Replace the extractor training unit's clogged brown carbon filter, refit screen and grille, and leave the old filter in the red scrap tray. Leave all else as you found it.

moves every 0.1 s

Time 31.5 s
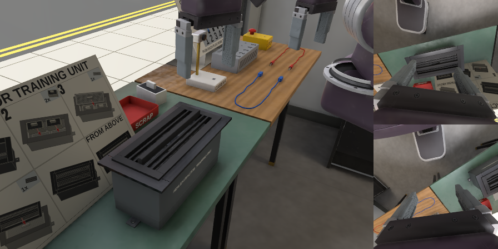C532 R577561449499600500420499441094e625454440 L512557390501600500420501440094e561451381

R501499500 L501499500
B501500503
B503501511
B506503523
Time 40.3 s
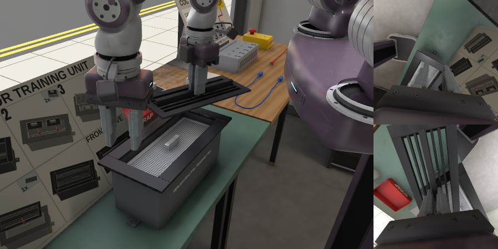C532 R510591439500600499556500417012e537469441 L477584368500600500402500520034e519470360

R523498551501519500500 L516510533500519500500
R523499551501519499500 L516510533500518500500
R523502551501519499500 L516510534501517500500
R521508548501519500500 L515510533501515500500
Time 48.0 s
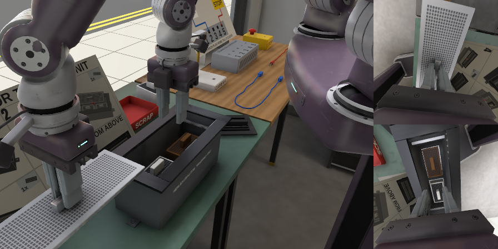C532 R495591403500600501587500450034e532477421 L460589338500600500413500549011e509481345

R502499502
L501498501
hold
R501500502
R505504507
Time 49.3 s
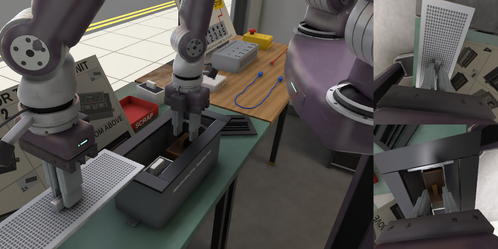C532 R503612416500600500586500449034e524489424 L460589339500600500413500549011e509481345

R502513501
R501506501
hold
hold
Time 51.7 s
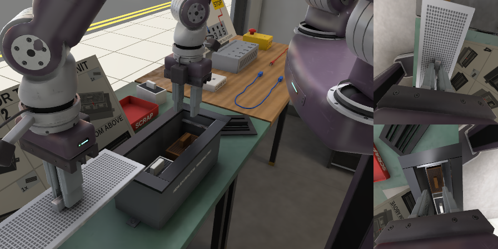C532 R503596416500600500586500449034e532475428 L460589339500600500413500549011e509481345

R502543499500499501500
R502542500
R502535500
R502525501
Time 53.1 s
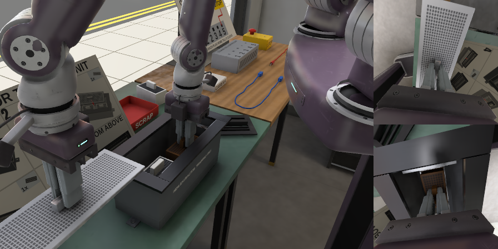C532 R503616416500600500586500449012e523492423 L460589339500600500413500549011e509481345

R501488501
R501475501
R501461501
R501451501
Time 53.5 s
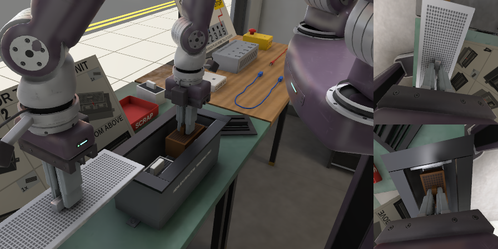C532 R503604416499600500586501449012e527484425 L460589339500600500413500549011e509481345

R500446502500501500500
R497447505500503499500
R490458515500508499500
R483470526500514500500
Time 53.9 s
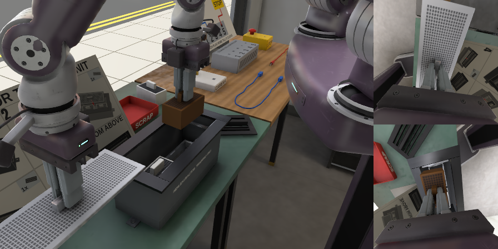C532 R500584420500600500582500442012e536470431 L460589339500600501413500549011e509481345

R479482531500518500500
R479489532500519500500
R479495532501519500500
R479497533501519500500
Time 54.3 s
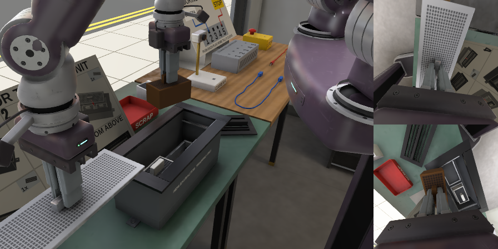C532 R492581432500600500566499425012e534469439 L460589339500600500413500549011e509481345

R479498533500519501500
R478500533500519501500
R478501533501519501500
R478502532501519500500
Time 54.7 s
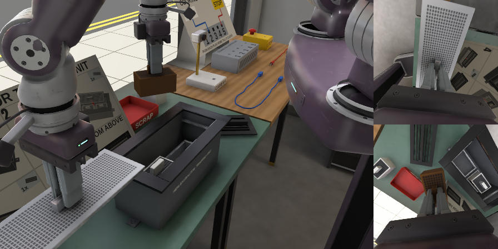C532 R482581445500600500542500409012e529472447 L460589339500600500413500549011e509481345

R479505531500519500500
R480509531500519501500
R480512531501520501500
R481515530501520501500
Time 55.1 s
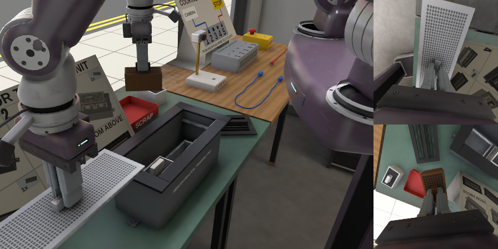C532 R472585460500600500511500401012e523479454 L460589339500600500413500549011e509481345

R482520528501519501500
R484523525500519501500
R486526523500519501500
R486528522501519501500
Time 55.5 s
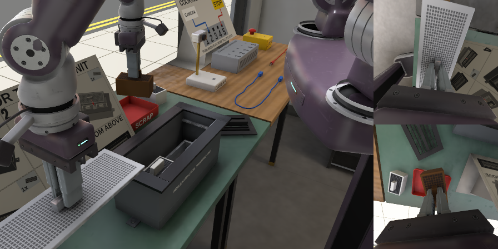C532 R464596470500600500483500401012e516491460 L460589339500600500413500549011e509481345

R487531522501518500500
R487530520500515501500
R489525517500510501500
R492518513500505501500
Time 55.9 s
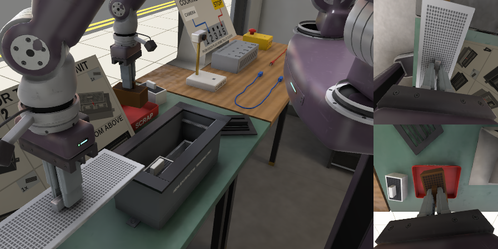C532 R459608478501600500466500406012e511505465 L460589339500600500413500549011e509481345

R497509507
hold
hold
hold
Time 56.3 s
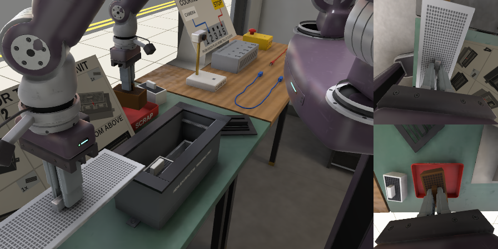C532 R458610479500600500465500406012e511508466 L460589339500600500413500549011e509481345

hold
hold
R498504499500507500500
R496510498500513500500
R498516498501512500500
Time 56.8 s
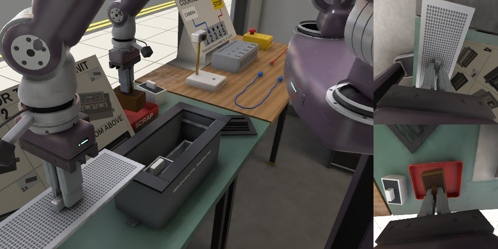C532 R457611479500600500458500409012e510511466 L460589339500600500413500549011e509481345

R500518499501509500500
R501518500500505500500
R502517500
R502514500
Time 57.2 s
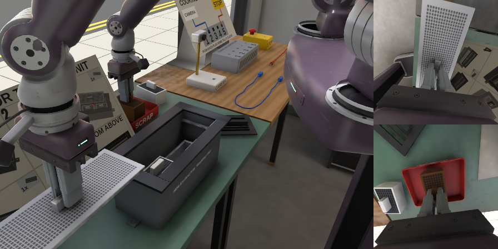C532 R457620478501600500449500414012e508518466 L460589339500600500413500549011e509481345

R501510500500500501500
R501505500
hold
hold
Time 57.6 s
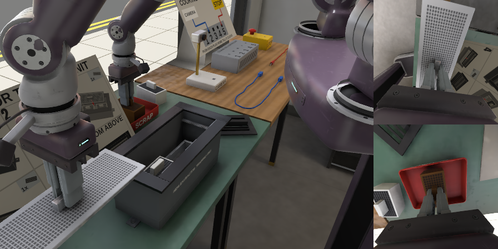C532 R457622478500600500449500414012e508520466 L460589339500600500413500549011e509481345

R502501500500500500522
R502500500
R502499500
hold
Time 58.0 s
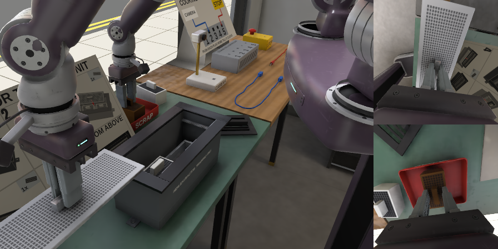C532 R457623478500600500449500414034e508520466 L460589339500600500413500549011e509481345

hold
hold
hold
hold
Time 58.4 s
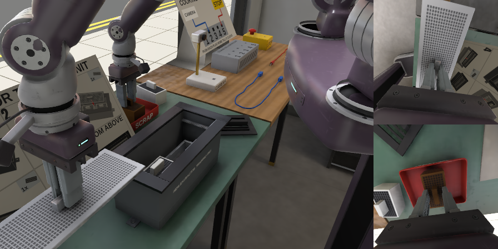C532 R457622478500600500449500414034e508520466 L460589339500600500413500549011e509481345

R501490500500500500504
R502479502
R506473510500502500500
R512473521500503500500
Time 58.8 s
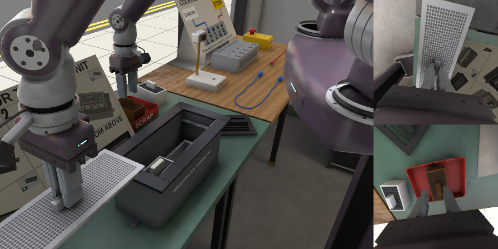C532 R458614481500600500447500415038e510513467 L460589339500600500413500549011e509481345

R518480533500505500500
R521489541500506500500
R523497544500507499500
R523501544500507499500
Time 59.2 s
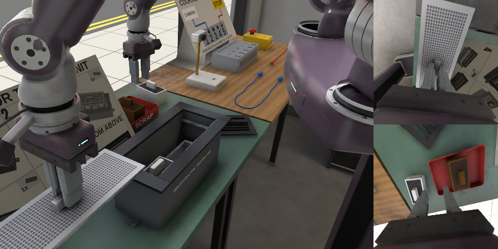C532 R467610499500600500440500420038e514507477 L460589339500600500413500549011e509481345

R522505542500506500500
R520508537501505500500
R514512526501504500500
R508513514
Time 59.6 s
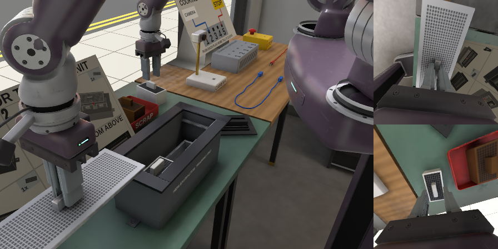C532 R474615512500600500434500425038e518510486 L460589339500600500413500549011e509481345

R504509505
hold
hold
hold
hold
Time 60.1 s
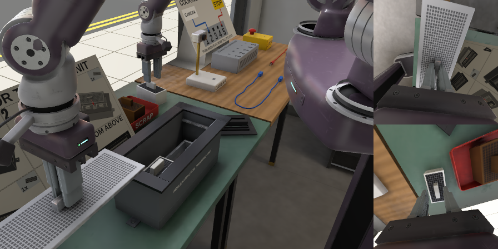C532 R474616513500600500434500425038e518512487 L460589339500600500413500549011e509481345

R501499500
hold
hold
R501499499
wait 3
R498506501
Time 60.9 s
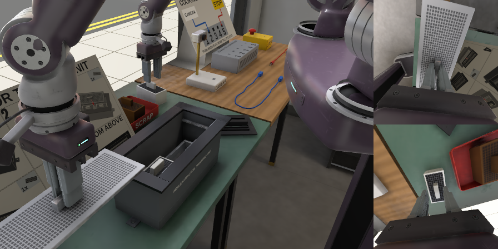C532 R474617513500600500434500425038e518512487 L460589339500600500413500549011e509481345

R496514501
R497516501
R500512500
R501506500
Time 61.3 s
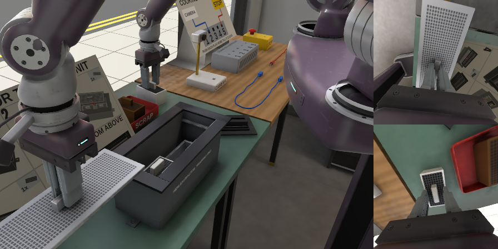C532 R472623514500600500434500425038e517518487 L460589339500600500413500549011e509481345

hold
hold
hold
R501499500500500500462
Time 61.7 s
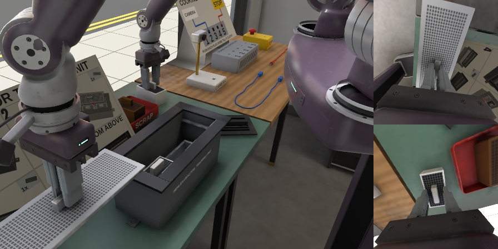C532 R472623514500600500434500425037e517519487 L460589339500600500413500549011e509481345

hold
hold
hold
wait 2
R501488499
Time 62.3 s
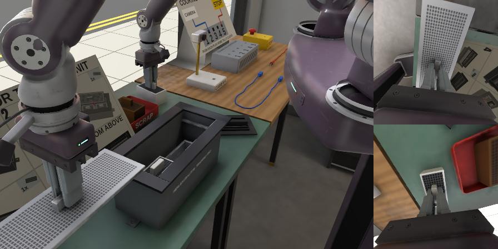C532 R473623514500600500434500425012e517519487 L460589339500600500413500549011e509481345

R502476497500499500500
R504464490500495500500
R506459482500490500500
R508461477500485500500
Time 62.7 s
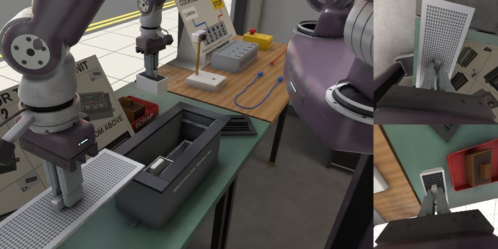C532 R474610510499600501440500420012e519505485 L460589339500600500413500549011e509481345

R509467473499482499500
R509471473499482499500
R509472473499482500500
R509473473500481500500
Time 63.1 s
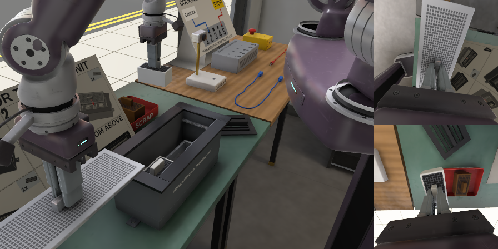C532 R477598499499600500463500407012e522491477 L460589339500600500413500549011e509481345

R510474471500481499500
R510476470499481499500
R510479468499481500500
R511483466499481500500
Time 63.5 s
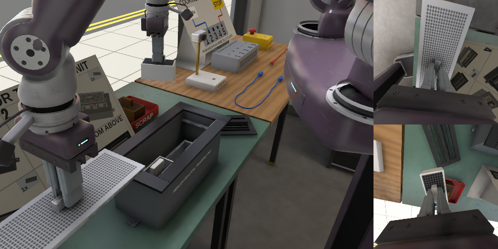C532 R482587484499600500494500400012e526480469 L460589339500600500413500549011e509481345

R511486465500481500500
R512489465500481500500
R512492464499481499500
R512494463499481499500
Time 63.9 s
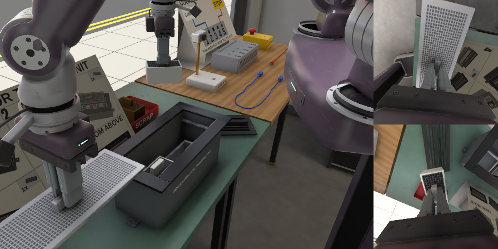C532 R486584469500600500522500402012e530474460 L460589339500600500413500549011e509481345

R512496463499481500500
R513498463500481500500
R513499463500481500500
R512499463499481500500
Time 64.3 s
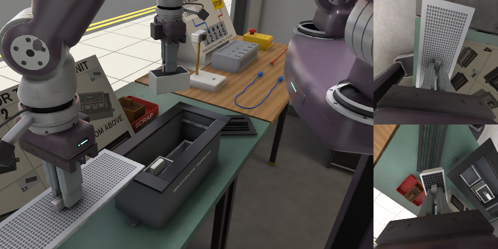C532 R491583455499600501545501411012e533470451 L460589339500600500413500549011e509481345

R512499463499482500500
R512499464499482500500e501495480 Le499502500
R512499464499481500500
R512499463499481500500
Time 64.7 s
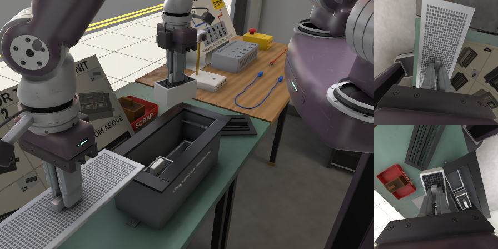C532 R496583439499600500567501426012e535468443 L460589339500600500413500549011e509481345

R513499462500481500500
R513500461500482500500
R513502461499485500500
R511504467499490499500
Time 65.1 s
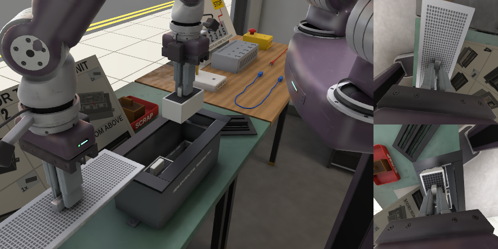C532 R501584421500600501585501447012e537468433 L460589339500600500413500549011e509481345

R508505477
R504503489499498500500
R502501497
hold
